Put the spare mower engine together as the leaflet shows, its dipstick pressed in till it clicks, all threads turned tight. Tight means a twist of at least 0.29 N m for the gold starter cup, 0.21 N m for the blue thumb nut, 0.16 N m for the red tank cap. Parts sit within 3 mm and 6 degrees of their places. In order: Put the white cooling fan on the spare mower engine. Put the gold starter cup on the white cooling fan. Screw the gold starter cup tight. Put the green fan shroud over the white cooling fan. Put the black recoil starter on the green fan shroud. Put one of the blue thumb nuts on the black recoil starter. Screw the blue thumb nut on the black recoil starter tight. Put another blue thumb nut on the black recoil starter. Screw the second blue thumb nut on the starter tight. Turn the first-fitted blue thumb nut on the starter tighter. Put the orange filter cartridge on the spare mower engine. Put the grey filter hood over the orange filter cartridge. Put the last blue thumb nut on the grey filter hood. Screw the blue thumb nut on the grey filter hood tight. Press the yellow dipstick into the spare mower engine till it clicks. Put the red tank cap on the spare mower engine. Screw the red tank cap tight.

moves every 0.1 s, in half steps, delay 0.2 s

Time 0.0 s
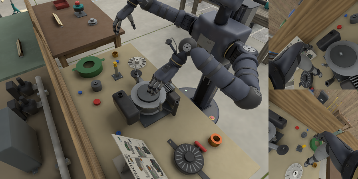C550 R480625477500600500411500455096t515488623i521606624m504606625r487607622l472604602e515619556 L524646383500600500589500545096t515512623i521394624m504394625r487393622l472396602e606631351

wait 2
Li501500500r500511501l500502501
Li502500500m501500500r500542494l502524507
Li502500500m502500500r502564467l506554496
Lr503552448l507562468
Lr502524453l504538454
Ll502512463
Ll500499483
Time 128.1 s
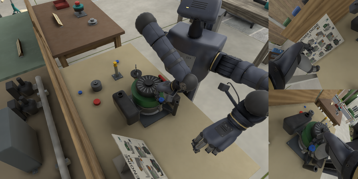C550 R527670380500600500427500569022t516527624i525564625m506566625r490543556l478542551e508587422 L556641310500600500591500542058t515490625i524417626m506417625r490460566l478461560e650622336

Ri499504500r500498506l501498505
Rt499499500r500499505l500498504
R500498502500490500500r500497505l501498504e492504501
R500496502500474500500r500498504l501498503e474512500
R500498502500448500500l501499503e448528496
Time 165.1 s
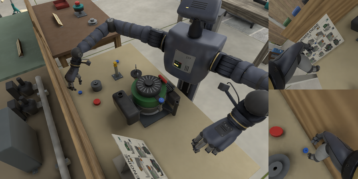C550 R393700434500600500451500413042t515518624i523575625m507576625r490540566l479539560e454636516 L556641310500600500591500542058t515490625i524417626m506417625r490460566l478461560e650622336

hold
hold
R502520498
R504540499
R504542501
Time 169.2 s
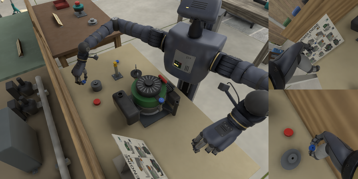C550 R406692439500600500452500413021t515529624i523564625m506566625r490544556l478542551e460640527 L556641310500600500591500542058t515490625i524417626m506417625r490460566l478461560e650622337

B448502465
R503496505 B444502462
L502500500 B446502463
B452501468
B461501474
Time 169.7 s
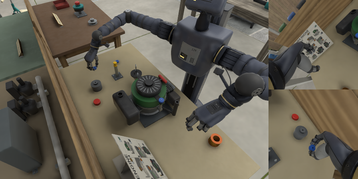C550 R421692478500600500442500419021t515529624i523564625m506566625r490544556l478542551e485640558 L555641332500600500595500531058t515490625i524417626m506417625r490460566l478461560e652622347

B475501482
R497502495 L499502496 B490500493
hold
hold
hold
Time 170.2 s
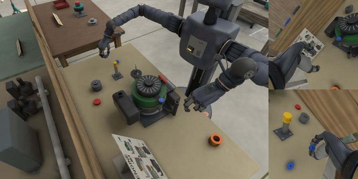C550 R436691505499600499435499424021t515529624i523564625m506566625r490544556l478542551e507640580 L557640349499600499597501523058t515490625i524417626m506417625r490460566l478461560e655622354

hold
hold
hold
L498502498
hold
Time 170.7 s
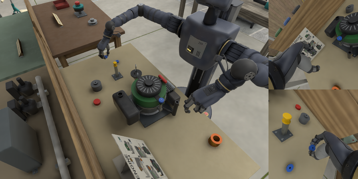C550 R435692504500600500435500424021t515529624i523564625m506566625r490544556l478542551e506640579 L557640348500600500597500523058t515490625i524417626m506417625r490460566l478461560e655622354

hold
R515482484500490500500
R530466466500480500500
R542450450500474500500
R550440439500468500500
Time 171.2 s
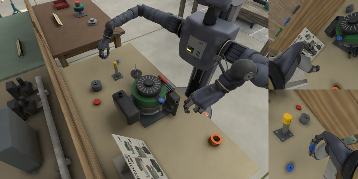C550 R436690502500600500438500422021t515529624i523564625m506566625r490544556l478542551e506640579 L557641347500600500597500523058t515490625i524417626m506417625r490460566l478461560e655622354

R553436435500466500500
R552436437500464498500
R552436437500464498500t499509497
R552438437500466500500t499511497i499495499
R555442436500466500500t500509497i499496499e477462464
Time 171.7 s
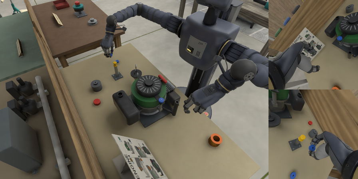C550 R450674486500600500464500407021t515529624i523564625m506566625r490544556l478542551e502636574 L557641347500600500597500523058t515490625i524417626m506417625r490460566l478461560e655622354

R555446434500464498500e476462460
R557454432500464500500e475468456
R560468430500466500500e475472452
R560478426498466498500e476472448
R562486425498466498500
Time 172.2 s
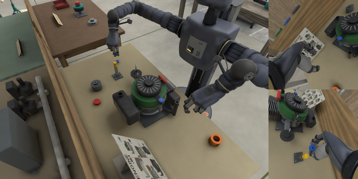C550 R466659468499600500497500400021t514529624i523564625m506566625r490544556l478542551e495627563 L557641347500600500597500523058t515490625i524417626m506417625r490460566l478461560e655622354

R565494421500466500500
R567498421500464500500
R567500421498464500500e480480424
R565502423498468498500e484480423
R555508436500474500500t501510498
